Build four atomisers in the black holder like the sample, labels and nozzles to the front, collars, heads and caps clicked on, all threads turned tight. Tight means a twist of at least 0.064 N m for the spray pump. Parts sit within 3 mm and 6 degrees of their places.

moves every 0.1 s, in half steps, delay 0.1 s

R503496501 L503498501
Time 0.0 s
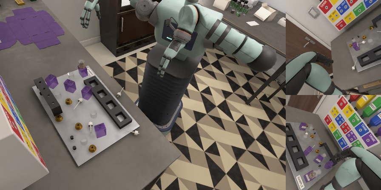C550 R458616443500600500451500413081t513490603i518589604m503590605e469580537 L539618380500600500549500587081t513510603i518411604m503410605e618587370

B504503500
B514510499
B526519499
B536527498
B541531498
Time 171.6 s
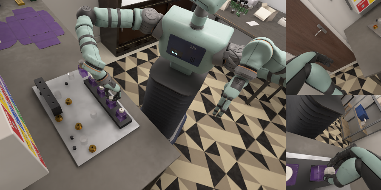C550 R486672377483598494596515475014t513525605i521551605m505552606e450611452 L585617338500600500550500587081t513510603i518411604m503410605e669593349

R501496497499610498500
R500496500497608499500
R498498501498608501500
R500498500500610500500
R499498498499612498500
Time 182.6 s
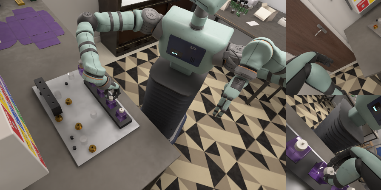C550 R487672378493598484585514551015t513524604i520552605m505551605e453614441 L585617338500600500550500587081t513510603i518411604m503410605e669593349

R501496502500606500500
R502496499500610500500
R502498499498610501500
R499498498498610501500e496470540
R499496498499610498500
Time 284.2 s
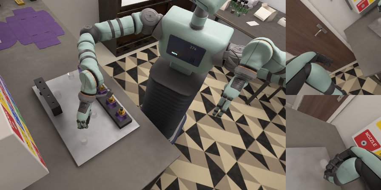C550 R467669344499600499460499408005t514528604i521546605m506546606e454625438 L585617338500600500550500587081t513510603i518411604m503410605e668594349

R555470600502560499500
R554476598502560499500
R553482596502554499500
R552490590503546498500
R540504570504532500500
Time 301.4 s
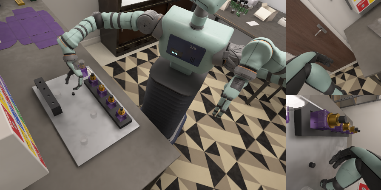C550 R437675393461584462581511442035t513516605i520563605m505562605e455637491 L585617338500600500550500587081t513510603i518411604m503410605e668594349

R501494497519560470500t500501500i500499500m500499500
R499494498515558467500t500507499i500497500m500497499
R498494497513560467500t500501500i500499500m501500500
R498496497509560464500t500505499i500496499m500497499
R496500498504558465500t499499500i500501500m500501500
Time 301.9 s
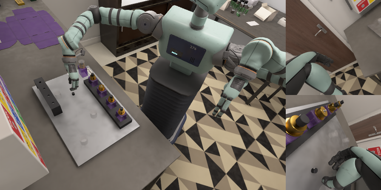C550 R437675393476597495540505408027t513520604i520560605m505559605e452629487 L585617338500600500550500587081t513510603i518411604m503410605e668594349

R497502499501556467500i500501500
R498504501499546475500
R498506501497532483500
R501504502499516491500
hold
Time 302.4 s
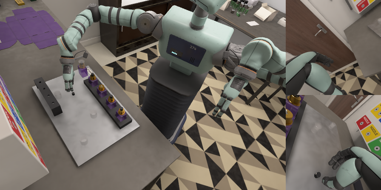C550 R436677393500600500500500400028t512519604i520560605m505560605e452628487 L585617338500600500550500587081t513510603i518411604m503410605e668594349

hold
hold
R504520500498502501500
R503544498496504500500
R502550499498504501500
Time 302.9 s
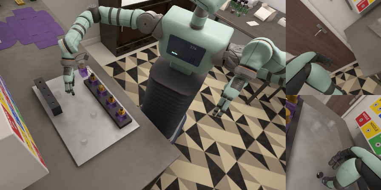C550 R437682393500600500498500400028t512519604i520560605m505560605e452631487 L585617338500600500550500587081t513510603i518411604m503410605e668594349

R503544501
R503524501500500500500
hold
hold
R502496503t500502500i500498500m500498500
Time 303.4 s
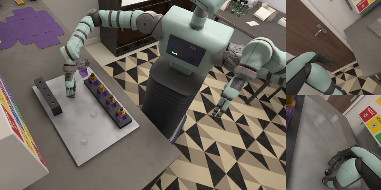C550 R437688392500600500497500400028t512519604i520560605m505560605e453635486 L585617338500600500550500587081t513510603i518411604m503410605e668594349

R502496503t500504500i500496500m500496500
Ri500496500
Rt500503500i500496500m500496500
Rt500503500i500496500m500496500
Rt500503500i500496500m500496500
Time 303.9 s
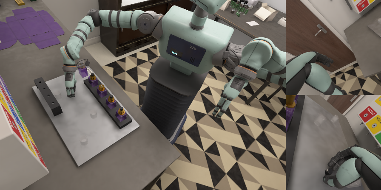C550 R437688393500600500497500400019t513523604i520555605m505554605e453635487 L585617338500600500550500587081t513510603i518411604m503410605e668594349

Rt500503500i500496500m500496500
Rt500503500i500496500m500496500
Rt500503500i500496500m500496500
Rt500503500i500495500m500496500
Rt500504500i500495500m500496500
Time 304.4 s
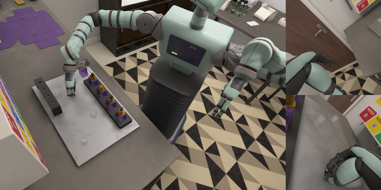C550 R437688393500600500497500400009t513527604i520549605m505549605e453635487 L585617338500600500550500587081t513510603i518411604m503410605e668594349

R503494501t500499500i500495500m500501500
R503478501t500504499i499499499m500499499
R503464501t501510497i499497498m500496498
R515462502t501512496m500495498
R534466503500496500500t501510497i499496498
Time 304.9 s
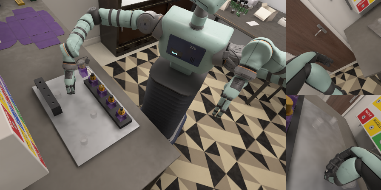C550 R438683393500600500497500400006t513529604i520547605m505548605e453631487 L585617338500600500550500587081t513510603i518411604m503410605e668594349

R558458503500490500500t501510497i498495498m500495498
R576446503500482500500t501511496i498494498m500494497
R589438505500474500500t501513496i498493498m499493497
R595438506499468498500
R596444505499466498500
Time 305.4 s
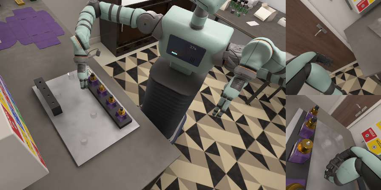C550 R458669393499600499516500401005t513530604i520547605m505548605e452622489 L585617338500600500550500587081t513510603i518411604m503410605e668594349

R589456505502468499500
R565482503502476499500
R539506502499488498500
R520508502499494498500
hold
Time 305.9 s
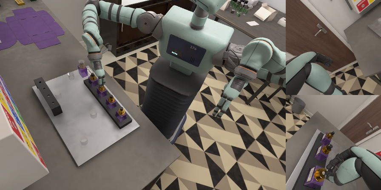C550 R473666394499600500533500406005t513530604i519547605m504547605e452622487 L585617338500600500550500587081t513510603i518411604m503410605e668594349

hold
R501498502
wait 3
R499498503
hold
hold
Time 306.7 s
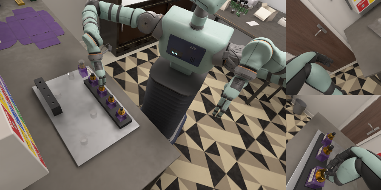C550 R473666394500600500534500406005t513530604i519547605m504547605e452622487 L585617338500600500550500587081t513510603i518411604m503410605e668594349

Rt500513495
hold
R502498503497500499500
R502498503492500495500
R501500502492500495500
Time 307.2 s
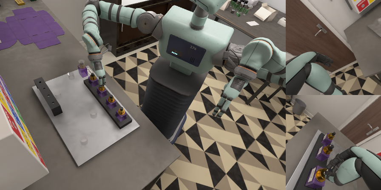C550 R473666394501600497534497406005t513530604i519547605m504548605e452622489 L585617338500600500550500587081t513510603i518411604m503410605e668594349

R501504502
R501508502
R501506502t499512496
hold
hold
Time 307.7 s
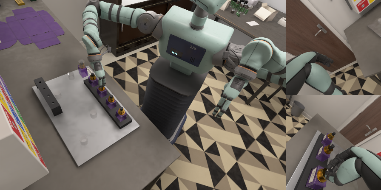C550 R473668394502600496534495406005t512530604i519547605m504548605e452623489 L585617338500600500550500587081t513510603i518411604m503410605e668594349

Rt500508497i500495498m500495498
Rt500502500i500499500m500499500
Rt501500500i500501500m500501500
R501498502498498501500t500499500i499502500m500502500
Rt500498500i499503500m500502500
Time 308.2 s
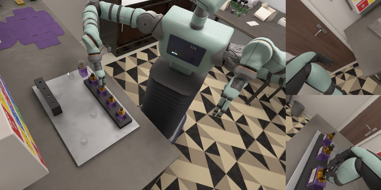C550 R473668394502600495534495406008t512528604i520548605m504549605e453623490 L585617338500600500550500587081t513510603i518411604m503410605e668594349

Rt500498500i500503500m500503500
Rt500493500i500509500m500508500
hold
Rm501505500
Rm501502500
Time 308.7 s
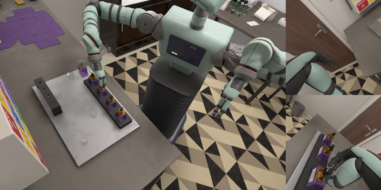C550 R473668394502600495534495406024t512521604i519557605m505557605e453623490 L585617338500600500550500587081t513510603i518411604m503410605e668594349

R501494502i501501500 L501496502
R502482503e502490499 L502484503e501484506
R502464503e503468501 L503466505498500501500e506462513
R502452503e504456500 L504452507e506450513
R502452503e503456498 L505450504e502448511
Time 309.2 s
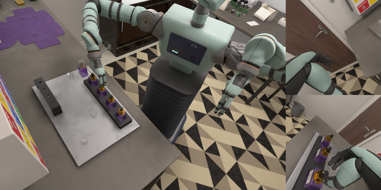C550 R473661394502600495534495406025t512521604i520558605m505558605e453616490 L585611339499600499550501587081t513510603i518411604m503410605e669587351

R502462503e502466496 L501462502e501454509
R500478500e502480496 L498480497502500499500e498470504
R498496497e500494496 Le496490498
L500500496
hold
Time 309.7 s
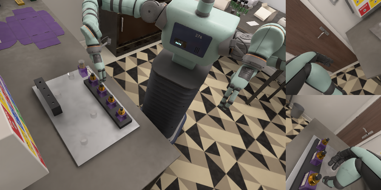C550 R473657394502600495534495406025t512520604i520558605m505558605e454611490 L585606338500600500550500587081t513510603i518411604m503410605e669580352

hold
L503494505
Rt502501500i500502500
Rt520510499i501513501m500509502
Rt538526490i502539494m500530503
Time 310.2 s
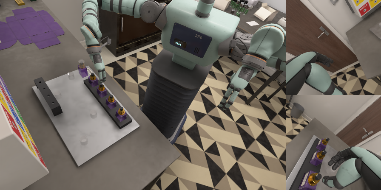C550 R473657394502600495534495406026t518522605i521562606m505560606e454611490 L585606338500600500550500587081t513510603i518411604m503410605e669580352

Rt541541477i502548485m499555492
Rt523550465i501544478m498554484
Rt498545466i500525483m498539479
Rt489528478
Rt492511491i500504495m500508491
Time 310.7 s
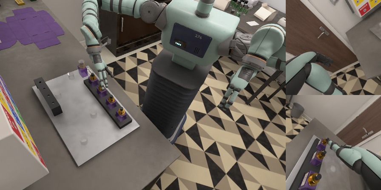C550 R473657394502600495534495406028t556579567i522617586m504623592e454611490 L585606338500600500550500587081t513510603i518411604m503410605e669580352

Rt493504498i500503496
R508498493499502498500m500502498
R521500476496506498500
R534508456492516498500
R543520439485534498500
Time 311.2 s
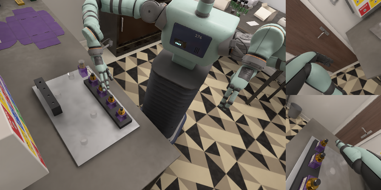C550 R477658388503600492529492405025t546587563i522620581m504629586e453615485 L585606338500600500550500587081t513510603i518411604m503410605e669580352

R548530436476548498500e506584456
R548532441471552499500e521614457
R544534445469554500500
R542536446467556503500
R545538443469554507500
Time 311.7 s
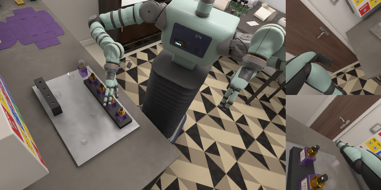C550 R488668371494595469482468407025t546587563i522620581m504629586e461645472 L585606338500600500550500587081t513510603i518411604m503410605e669580352

R548542436475550508500
R549542438479540508500
R543532451488524507500
R528520469493512504500
R512508488497504502500
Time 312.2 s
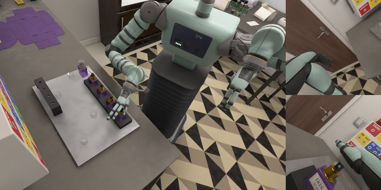C550 R499677356478588459458453422025t546587563i522620581m504629586e483668456 L585606338500600500550500587081t513510603i518411604m503410605e669580352

hold
R499498503
hold
hold
R498508501
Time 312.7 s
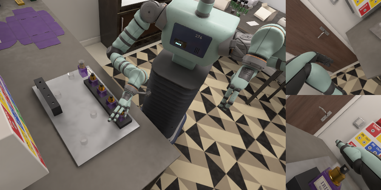C550 R499678356477588459458453422025t546587563i522620581m504629586e483668456 L585606338500600500550500587081t513510603i518411604m503410605e669580352

R498518501500502500500e497498502
R498520501
R499514503
R499512503
R499510503500498500500
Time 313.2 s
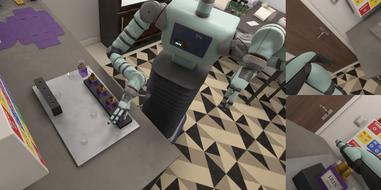C550 R499683356477588459457453423025t546587563i522620581m504629586e483668457 L585606338500600500550500587081t513510603i518411604m503410605e669580352

R501506502500486500500
R503504501500476500500
R501506502500482500500
R501510502
R501514502
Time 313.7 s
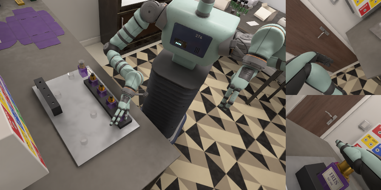C550 R499683356482588457467453418025t546587563i522620581m504629586e478665458 L585606338500600500550500587081t513510603i518411604m503410605e669580352

R500516500
R498518501
R498522501
hold
hold
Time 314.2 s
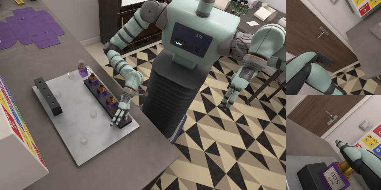C550 R500683356482588457467453418025t546587563i522620581m504629586e478665458 L585606338500600500550500587081t513510603i518411604m503410605e669580352

R498510501
R498498501
R498486501497500499500e493494500
R498474501
R501470502
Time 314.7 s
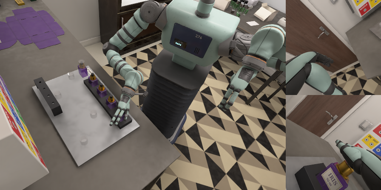C550 R499681355483589457467454418025t546587563i522620581m504629586e477664458 L585606338500600500550500587081t513510603i518411604m503410605e669580352

R502474503
R502484503
hold
hold
hold
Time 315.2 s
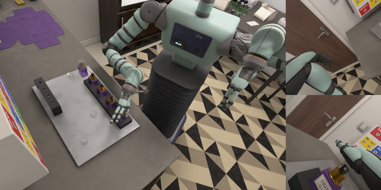C550 R499678355482588456467453418025t546587563i522620581m504629586e477663457 L585606338500600500550500587081t513510603i518411604m503410605e669580352

R485490521500502500500
R466484541500506500500
R452486559500512500500e479490555
R444494569500518500500e481490565
R452506559500514500500e488490558
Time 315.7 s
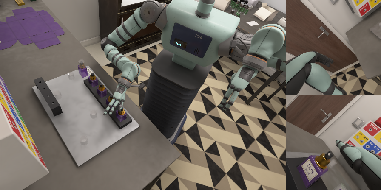C550 R490676367479588458460453421025t546587563i522620581m504629586e473661469 L585606338500600500550500587081t513510603i518411604m503410605e670580352

R465512540501508502500e492492545
R484508519e496496521
R497502507500502500500e499498505
hold
hold
